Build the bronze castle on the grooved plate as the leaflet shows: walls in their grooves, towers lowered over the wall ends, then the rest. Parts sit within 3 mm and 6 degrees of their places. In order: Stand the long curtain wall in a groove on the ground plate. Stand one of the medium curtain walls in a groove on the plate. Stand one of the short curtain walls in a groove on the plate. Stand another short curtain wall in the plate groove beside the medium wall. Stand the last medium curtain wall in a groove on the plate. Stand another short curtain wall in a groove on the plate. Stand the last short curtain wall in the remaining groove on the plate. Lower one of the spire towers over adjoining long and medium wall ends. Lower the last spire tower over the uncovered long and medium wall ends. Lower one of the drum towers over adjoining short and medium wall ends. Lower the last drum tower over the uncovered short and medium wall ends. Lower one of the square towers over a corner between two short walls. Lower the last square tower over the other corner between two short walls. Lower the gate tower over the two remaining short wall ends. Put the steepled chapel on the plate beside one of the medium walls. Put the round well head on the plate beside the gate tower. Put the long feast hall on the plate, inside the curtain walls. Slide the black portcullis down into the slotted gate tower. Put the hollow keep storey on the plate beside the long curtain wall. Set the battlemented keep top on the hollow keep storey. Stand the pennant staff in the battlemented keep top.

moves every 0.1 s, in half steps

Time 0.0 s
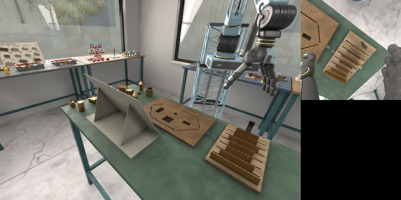C528 R611553395500600500598500481152t500408676i530590678m500590678r470590678e618408483

hold
B500500498
B500500494
B500500488
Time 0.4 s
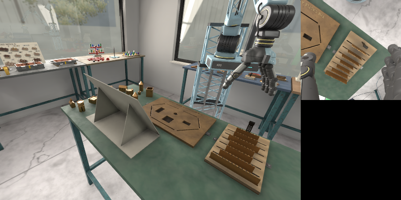C528 R610553396500600500598500480152t500408676i530590678m500590678r470590678e618408483

B500500481
B500500475
R498500501 B500500469
B500500463
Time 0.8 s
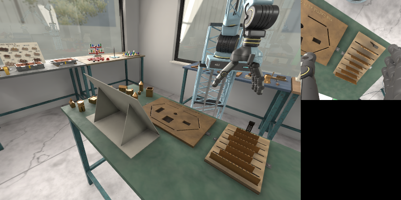C528 R597553400500600500596500472152t500408676i530590678m500590678r470590678e613408486

R497500500 B500500458
B500500453
R498500501 B500500448
B500500443
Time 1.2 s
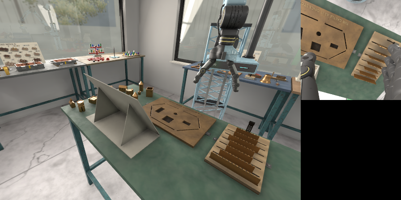C528 R575553410500600500591500458152t500408676i530590678m500590678r470590678e604408492

B500500439
B500500435
B500500431
B500500428
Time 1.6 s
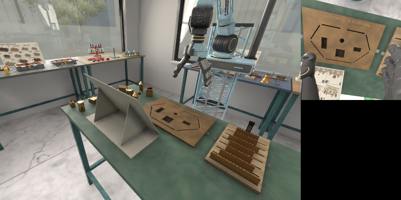C528 R548553428500600500581500441152t500408676i530590678m500590678r470590678e594408502

R498500501 B500500426
B500500424
B500500422
B500500420
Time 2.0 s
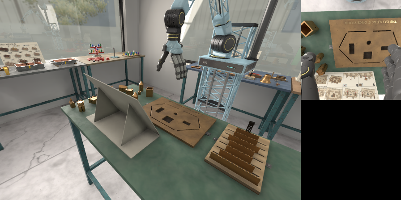C528 R523553455500600500565500424152t500408676i530590678m500590678r470590678e585408517

B500500419
B500500419
B500500419
B500500420
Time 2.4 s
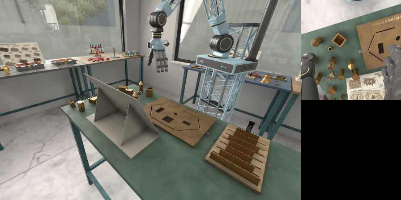C528 R506553485500600500547500412152t500408676i530590678m500590678r470590678e579408534

B500500422
B500500423
B500500425
B500500428
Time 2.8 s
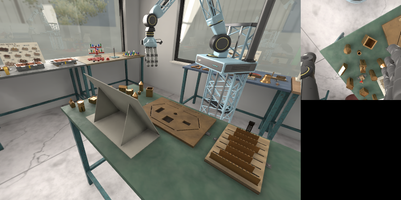C528 R495553521500600500525500403152t500408676i530590678m500590678r470590678e577408552

B500500431
B500500434
B500500438
B500500442
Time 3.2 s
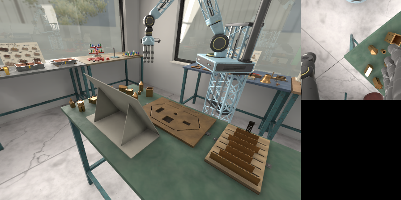C528 R492553556500600500503500400152t500408676i530590678m500590678r470590678e579408567

B500500446
B500500451
R500498497 B500500457
B500500463
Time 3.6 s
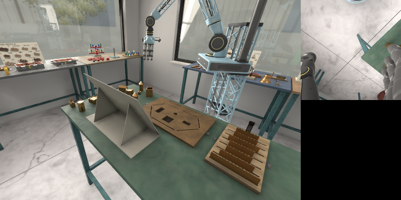C528 R494553577500600500491500400152t500408676i530590678m500590678r470590678e582408577

B500500468
B500500474
B500500480
B500500486
